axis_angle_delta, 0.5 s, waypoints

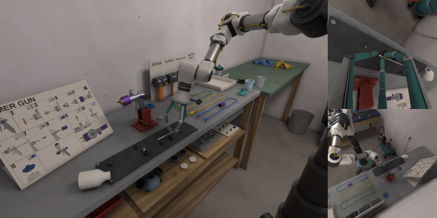R 429 -406 49, 28 13 -95, 86 41 31, 16, tips 0 -21 199, 9 6 201, -10 6 201. Base. Camera 671 247 530, -26 -85 -46, -95 30 -2

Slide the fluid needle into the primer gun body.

position: -1.1 -16.3 10.0; rotation: 0.81 0.58 0.08 11.0; gripper: 1.3; thumb: 0.0 0.0 0.0; index: -1.7 -0.1 -0.5; middle: 1.7 -0.1 -0.5
base: 0.0 0.0 0.0
